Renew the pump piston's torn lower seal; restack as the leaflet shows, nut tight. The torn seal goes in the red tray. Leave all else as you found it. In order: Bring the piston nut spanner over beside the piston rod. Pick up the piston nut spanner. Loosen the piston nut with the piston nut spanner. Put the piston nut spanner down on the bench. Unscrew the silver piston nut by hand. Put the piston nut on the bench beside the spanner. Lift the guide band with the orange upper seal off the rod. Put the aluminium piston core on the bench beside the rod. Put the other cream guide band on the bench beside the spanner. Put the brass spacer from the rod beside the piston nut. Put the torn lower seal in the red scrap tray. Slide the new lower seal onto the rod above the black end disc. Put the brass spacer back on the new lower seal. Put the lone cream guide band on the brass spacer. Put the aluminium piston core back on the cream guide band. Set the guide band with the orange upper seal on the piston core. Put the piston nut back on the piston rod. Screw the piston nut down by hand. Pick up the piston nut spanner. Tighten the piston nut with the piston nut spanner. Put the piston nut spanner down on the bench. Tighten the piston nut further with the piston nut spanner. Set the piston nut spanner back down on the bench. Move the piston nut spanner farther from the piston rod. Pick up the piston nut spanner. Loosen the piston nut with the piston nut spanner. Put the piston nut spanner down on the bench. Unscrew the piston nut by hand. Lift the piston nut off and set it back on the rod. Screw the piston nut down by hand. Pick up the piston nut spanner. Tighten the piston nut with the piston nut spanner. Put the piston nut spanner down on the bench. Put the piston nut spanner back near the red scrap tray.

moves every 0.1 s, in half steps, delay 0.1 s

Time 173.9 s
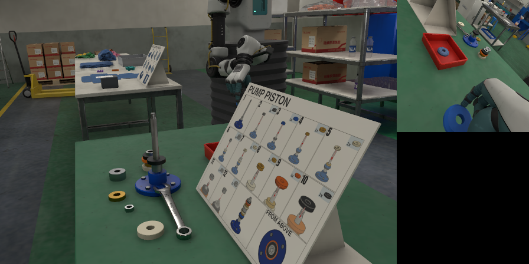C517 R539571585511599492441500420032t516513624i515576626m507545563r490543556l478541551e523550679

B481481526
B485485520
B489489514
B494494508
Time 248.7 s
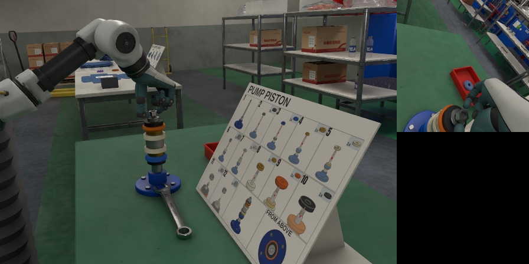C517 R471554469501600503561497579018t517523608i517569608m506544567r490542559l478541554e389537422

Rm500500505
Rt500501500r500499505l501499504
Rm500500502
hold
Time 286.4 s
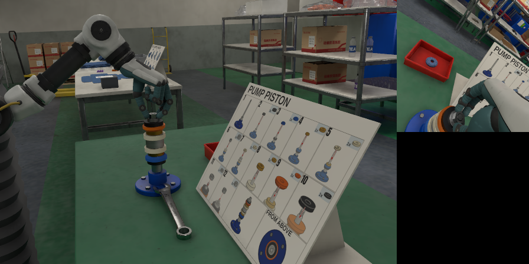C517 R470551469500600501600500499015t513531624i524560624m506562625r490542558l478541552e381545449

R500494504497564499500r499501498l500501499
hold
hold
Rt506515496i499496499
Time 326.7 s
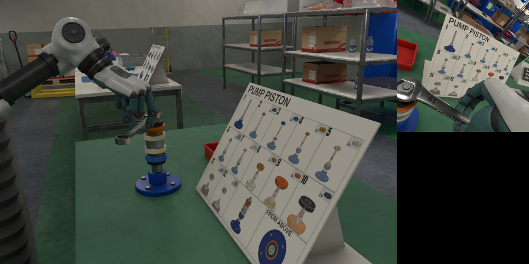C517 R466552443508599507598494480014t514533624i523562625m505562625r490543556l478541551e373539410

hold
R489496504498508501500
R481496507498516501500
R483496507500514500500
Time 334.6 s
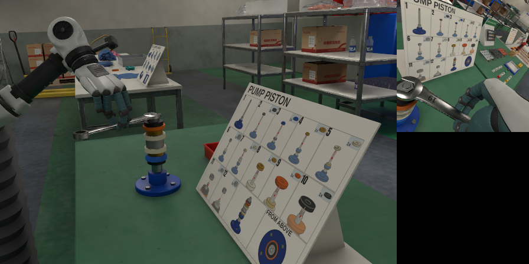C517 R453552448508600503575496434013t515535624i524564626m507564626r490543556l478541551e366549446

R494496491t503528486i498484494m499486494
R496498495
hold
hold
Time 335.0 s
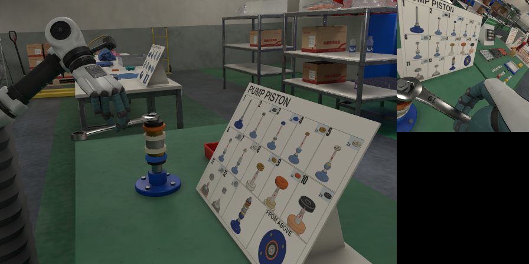C517 R452552446508600504575496434013t515535623i524563626m507564626r490543556l478541551e365549443

hold
R495496498t502525489i498485495m499487495
R493494492
R488494479t501524490i498487496m499488495
R483492468500498500500t501523490
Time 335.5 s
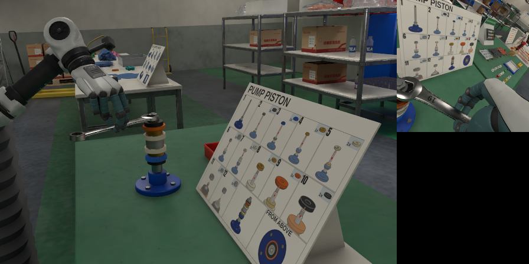C517 R451552444508600503575496434014t515535623i525564626m507564626r490543556l478541551e365549440

R480486465
R485478472
R490476485
R496482495
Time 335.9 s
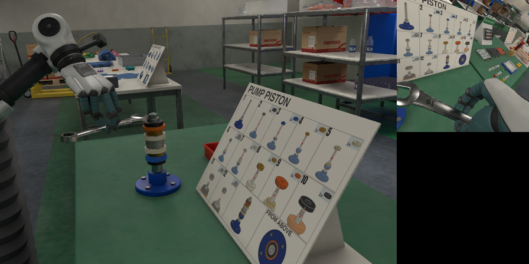C517 R448549438508600504575496434014t513535623i525563626m507564626r490543556l478541551e364548430

R498488501
hold
Ri498489496
hold
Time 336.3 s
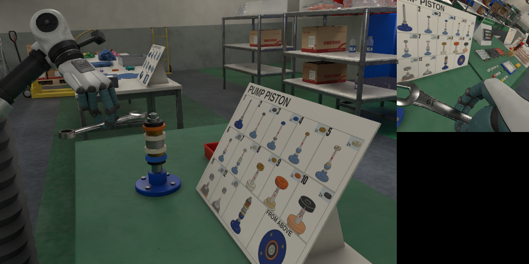C517 R448548438508600504575496435014t513535623i525563626m507564626r490543556l478541551e365547428

hold
R506508493502498499500
R517520483502492499500
R541534467501476497500
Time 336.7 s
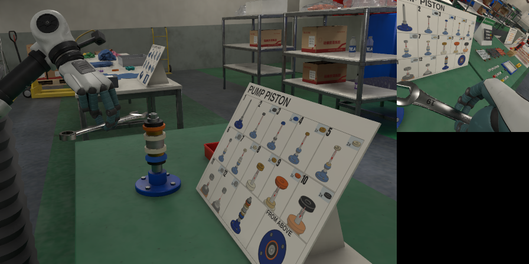C517 R449549437508600504576497435014t513535623i525563626m507564626r490543556l478541551e365547426

R563540458502460495500
R583542459507446495500
R596540465509436496500t504524490i498489497
R600542476509432496500
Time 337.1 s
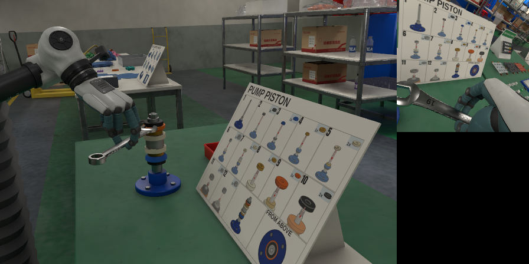C517 R462558429508599509591496459014t513535623i525563626m507565626r490543556l478541551e366534398

R595550484509432494500
R585562493507434495500
R571572500507440495500
R559580507506448498500
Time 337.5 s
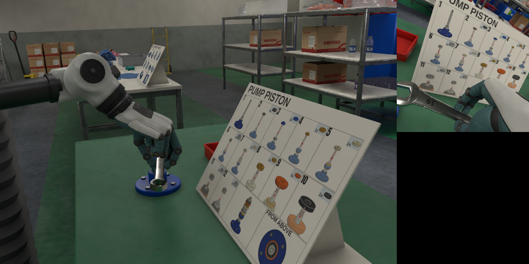C517 R479569426503599517600496501014t513535623i525563626m507565626r490543556l478541551e375523389

R544582513505458496500
R531580518503468497500
R512562519503480497500
R500538515
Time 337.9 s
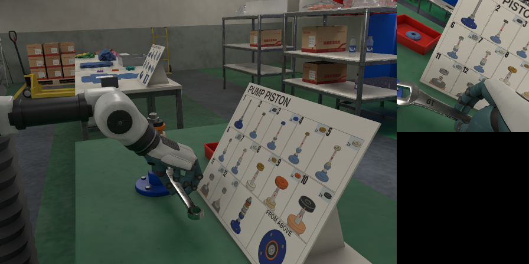C517 R487585428500598520596495527014t513535623i525563626m507565626r490543556l478541551e383530402

R497516508
hold
hold
hold
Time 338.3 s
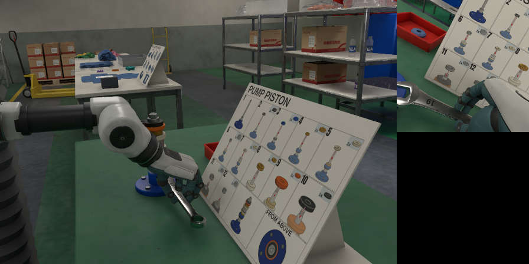C517 R487589430500598521595494529014t513535623i525563626m507565626r490543556l478541551e385532406

R495506509
R491518514499502498500
R486530520t505525490m498488496
R488534520500502496500
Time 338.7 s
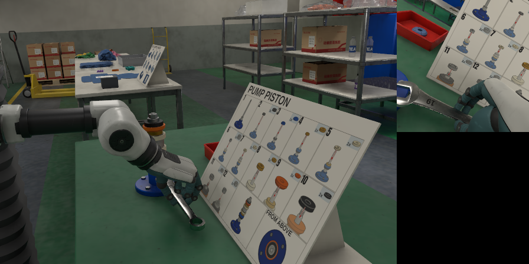C517 R486592431501598521596493528014t513535623i525563626m507565626r490543556l478541551e384533407

R491528514
R497518508t503519492i498491497m500490496
Rt501506498i499497499m500497499
Rt500499500i500501500m500501500
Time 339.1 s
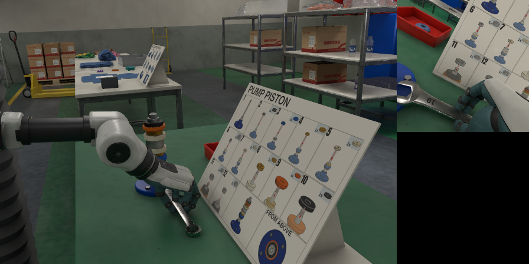C517 R485597433502598521596492528014t514535623i525564626m506565627r490543556l478541551e382536411

Rt500497500i500503500m500503500
Rt500495500i500504500m500505500
Rt501490501i499507499m500507499r500498504l500500503
Ri499504499r500499504l500499503
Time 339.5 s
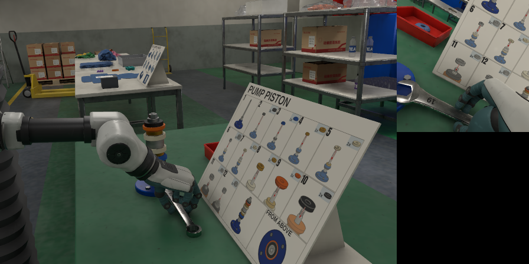C517 R485598433502598521596492528023t514531623i525568626m506569627r490543556l478541551e383536411

Ri499501500m500501499r500498507l501498506
Ri500499500m500498500
Ri500499500m500497500r500500503l500500503
Rt501498501r500500502l500500502
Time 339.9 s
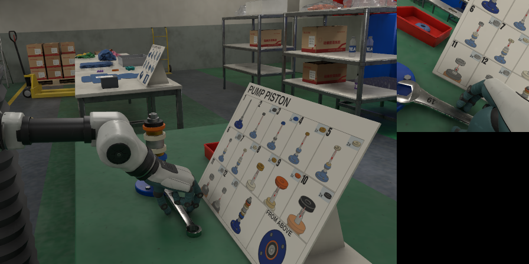C517 R485598433502598521596492528031t515525624i524571626m506572626r490540563l479539557e383536411

Rr500500502
hold
R496498501r500500501
R496492501l500500501
R496484501t500498500
R500466504494496500500t500499500
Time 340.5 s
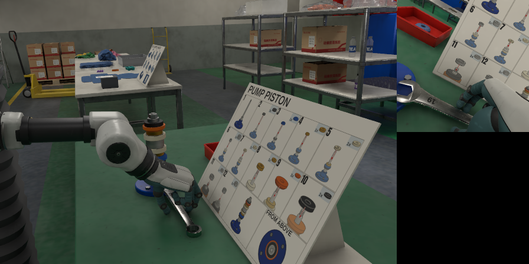C517 R485596433502598521596492528032t515523625i524570626m506570626r490540566l478539560e382535410

R499448509485490500500
R501442513480486499500m501501500
R499452513480484499500
R499470509485488500500
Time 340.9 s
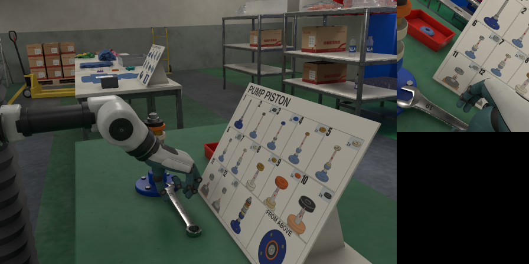C517 R485588435501599510593495536033t515523625i524570626m507571626r490540566l478539560e383535409

R498484505
hold
hold
hold
R499508503t500501500m500499500
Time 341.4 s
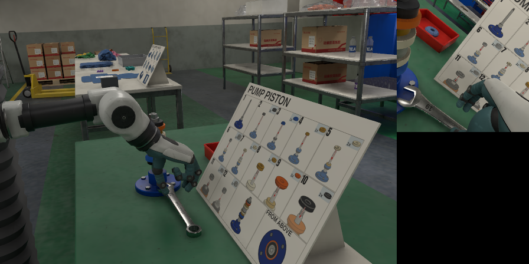C517 R485586435501600507592496539033t515523625i524570626m507571626r490540566l478539560e383535409

R500520504
R500536504500502500500
R501544504498504501500
R499544503
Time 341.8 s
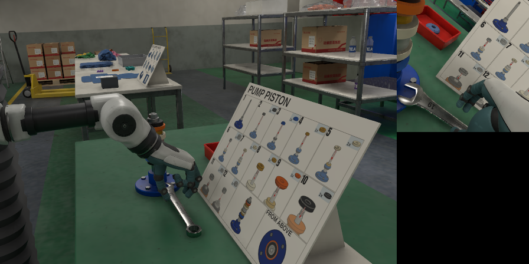C517 R485591435501600507592496538032t515523625i524570626m507570626r490540566l478539560e383536412

R499536503500502500500
R498522501
R498512501
R498502501
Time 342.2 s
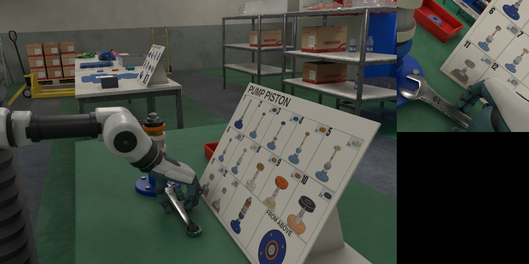C517 R485598435501600507593496537032t515523625i524570626m507570626r490540566l478539560e384537416

R498502501
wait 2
R498498501t499501499
R498492501
hold
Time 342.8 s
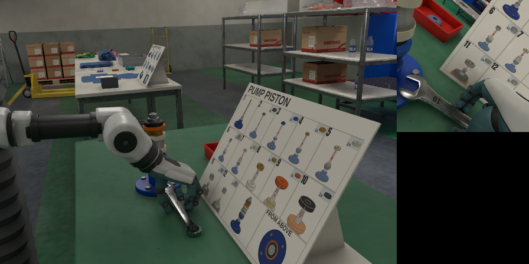C517 R485598435501600507593497537032t515523625i524570626m507570626r490540566l478539560e384537416

hold
hold
Rt500503501i500494500m500494500
hold
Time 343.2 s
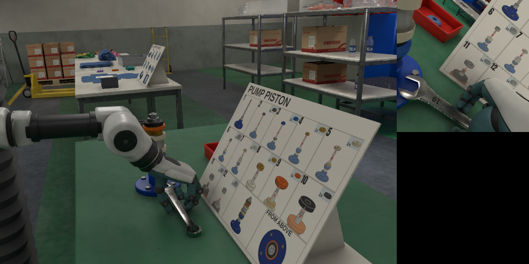C517 R485597435501600506593497537029t515525624i524569626m507569626r490540566l478539560e384537416

Rt500504500i500494499m500494499
Rt500505500i500494500m500494500
Rt500505500i500495500m500494500
Rt500504500i500495500m500494500
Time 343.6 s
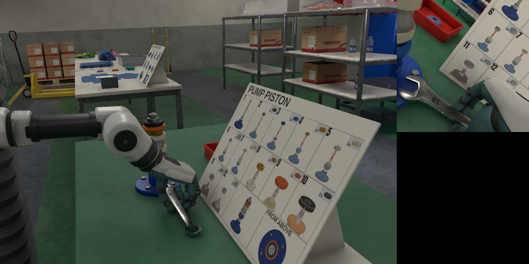C517 R485597435501600507593497537018t515529625i524562626m507562626r490540566l478539560e384537416

Rt500504499i499498499m499498499
Rt501512496i499495498m499496497r500500498l501500498
Rt502519494i498493497m499493496r500500497
Rt502519494i498492497m500492496l501500497
Rt502519494i498490497m500490496r500500497
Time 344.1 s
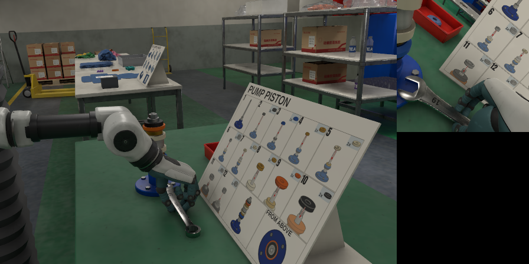C517 R485597435501600506593497537015t515530624i524561625m506560625r490540564l479539558e384537416

R499490503r500500497l501500497
R500482500r500500497
R505462490i499491497m499491496r500500497l500500498
R507446480r500500497l500500498
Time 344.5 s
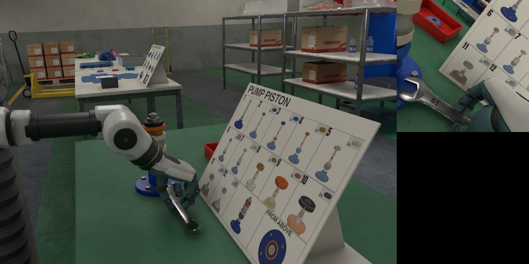C517 R485596435501600507593497537015t515530624i523560625m507560625r491540560l480539555e384537415

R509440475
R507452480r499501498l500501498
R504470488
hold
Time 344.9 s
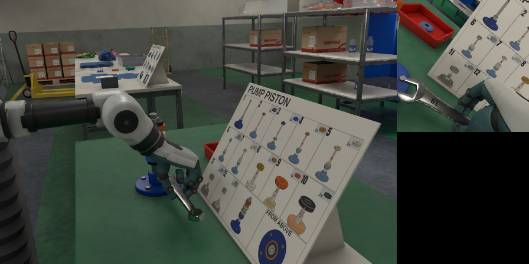C517 R487587430501600506593497537015t515530624i524560625m507560625r490540557l479540552e385534409

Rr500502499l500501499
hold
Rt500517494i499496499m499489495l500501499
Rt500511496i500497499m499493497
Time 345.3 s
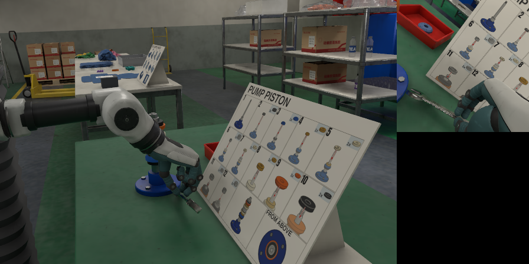C517 R487586430501600507593496537000t516543621i523553623m506554623r490542556l478541551e385533408

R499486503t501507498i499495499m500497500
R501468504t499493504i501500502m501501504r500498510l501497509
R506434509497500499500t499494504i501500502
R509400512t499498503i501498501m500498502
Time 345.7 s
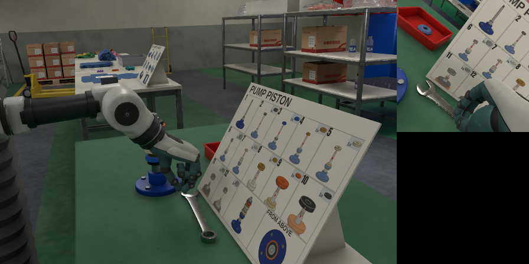C517 R488582431501600507593497537000t515541623i523554625m506552625r490541562l479539556e385532408

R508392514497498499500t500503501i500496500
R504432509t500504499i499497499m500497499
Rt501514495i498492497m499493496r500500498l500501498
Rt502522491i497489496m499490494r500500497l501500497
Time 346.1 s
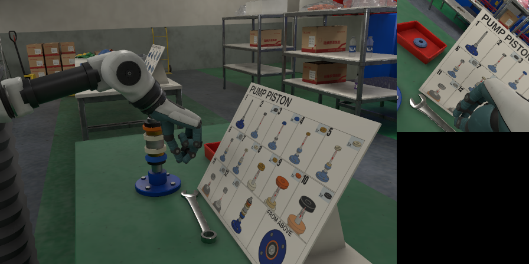C517 R489567432502600505593496538000t515541624i523551625m506551626r490540566l479539560e388528404

R498496501t502514495i499493498m500496498r500500498l501500498
Rt501510496i499498499m500496498r500500498l501500499
Rt500495501i501512502m499490489r500500499
Rt500476504i499532504m498486471r500500501
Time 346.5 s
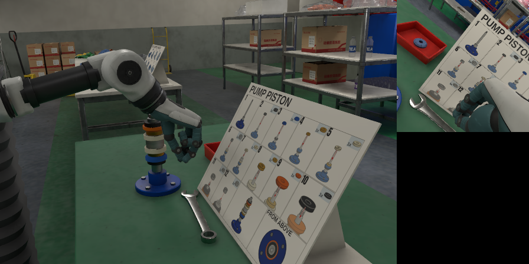C517 R489567432502600505593497538000t515543624i524551626m506550625r490540563l479539557e388528403

R499498503t498454501i495546500m499492458r500500502l500500501
Rt498455498i492541496m501503464r500500502l500500502
Rt500468496i493523495m502506481r500500502
Ri496510497
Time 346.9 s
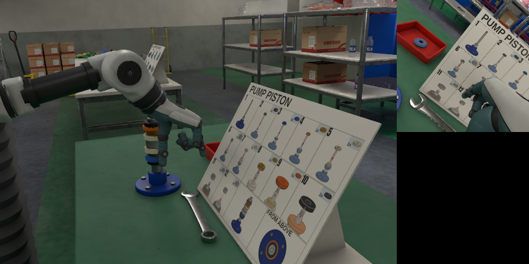C517 R489567432502600505593497538059t514497625i518600626m505542578r490540565l479539559e388528404

Rm500501498l500500501
Rt500501500i499499500
R499498498t500516501i499488501
R500502496497502499500i500488501
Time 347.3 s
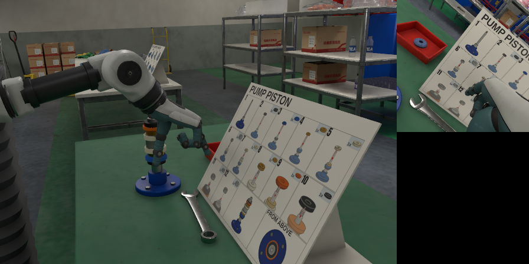C517 R489567432502600505593497538068t515490624i515604624m506543575r490540566l479539560e388528404

R504508488495504498500t500513500i500486500
R508514482493504498500t500512500i500486500
R512516476490504497500t500513500i500486500
R513518473490506497500t500507500i500494500
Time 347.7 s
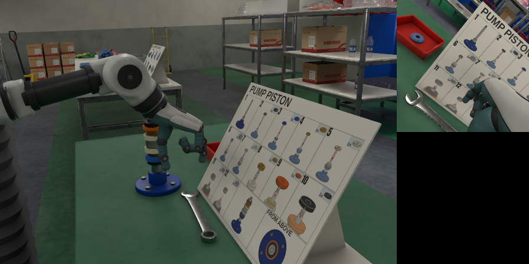C517 R491569429502600502593497536038t515510624i515584625m506543575r490540566l479539560e388529404

R512520472490506497500t500504500i500495500
R512520472490506497500t500502500
R512520472490506497500t500498500i500499500
R512520472489506498500t501504500i501495500m500500499r500500499l500500499
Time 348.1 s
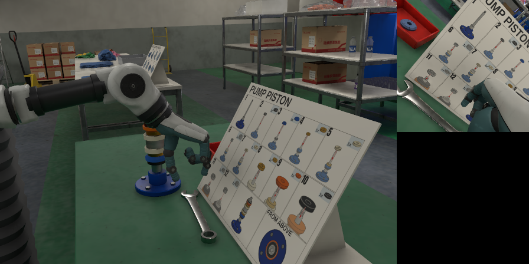C517 R494574423504600495595498532029t515516624i515577625m506543575r490540566l479539560e390530407

R512520472489506498500t500501500i500499500r499500500l499500500
R513520473490506497500t500508499i500493499m500500499r500500499l500500499
R511522474490508497500t499500500i500501500m500500501r500500501l500500501
R512520472489508498500t500499500m500500501
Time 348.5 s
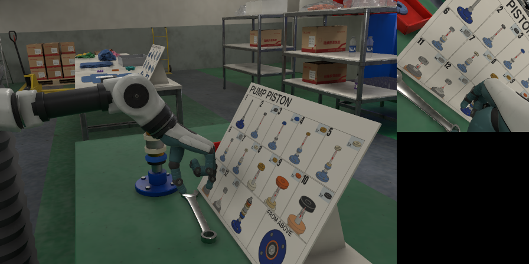C517 R497578417505599489596499529023t515520624i515573625m506543574r490540565l478539559e391530410

R512520472489506498500
R512520472489506498500
R513520473490506497500
R511518474490506497500i499500500
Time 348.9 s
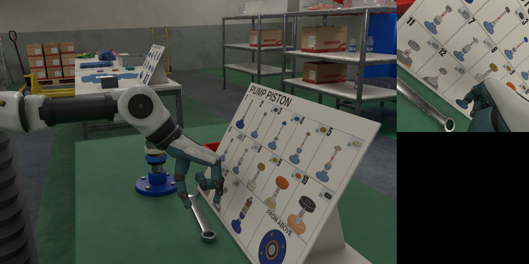C517 R500584411505598481597500524027t515518624i516576625m506543575r490540566l478539560e394531414

R508514477491504499500
R505510485494504500500
R503504492
hold
